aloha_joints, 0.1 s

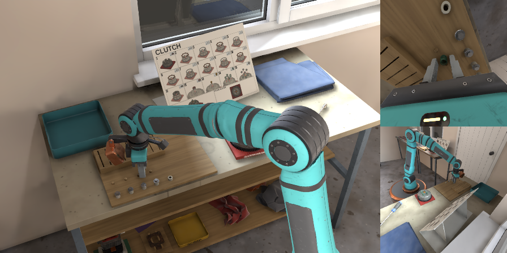R joints -10 10 105 0 64 -40, 721 115 35, 0 0 -100, -76 65 0, 30. Camera -161 671 1103, 57 -50 -65, -68 -74 -2
[-0.172, 0.183, 1.832, 0.001, 1.123, -0.698, 0.27]

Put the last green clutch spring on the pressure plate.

[-0.172, 0.184, 1.831, 0.001, 1.124, -0.698, 0.00]
